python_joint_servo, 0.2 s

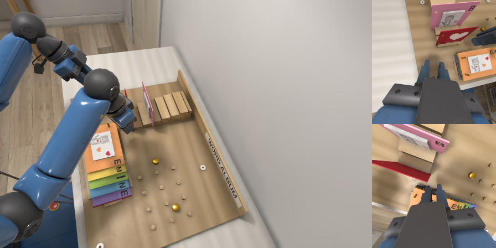R joints -40 24 98 -2 -110 9, 478 112 89, 18 10 -98, 50 -87 0, 16. L joints 27 -9 141 26 -105 -34, 415 282 124, 54 -20 -82, -34 -94 0, 24. Torso joints 622. Base. Camera 444 -284 692, 30 49 -82, 93 -34 14
right.servo_j([-0.706, 0.420, 1.711, -0.042, -1.927, 0.162])
right.gripper.move(0.016)
left.servo_j([0.476, -0.158, 2.459, 0.454, -1.828, -0.600])
left.gripper.move(0.024)
torso.move(0.622)
base.move(0.000, 0.000, 0.000)

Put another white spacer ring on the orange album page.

right.servo_j([-0.802, 0.433, 1.713, -0.059, -1.947, 0.249])
right.gripper.move(0.000)
